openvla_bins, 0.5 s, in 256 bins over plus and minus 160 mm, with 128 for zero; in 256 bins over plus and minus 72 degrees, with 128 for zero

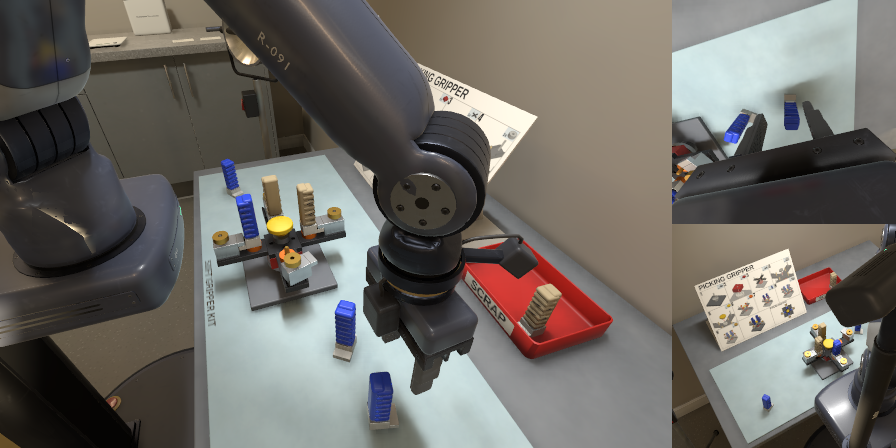R 75 142 375, 4 79 61, 36 56 -75, 54. Base. Camera 466, -3 -80 -61

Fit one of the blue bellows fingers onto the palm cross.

111 133 121 128 148 143 125 128 128 128
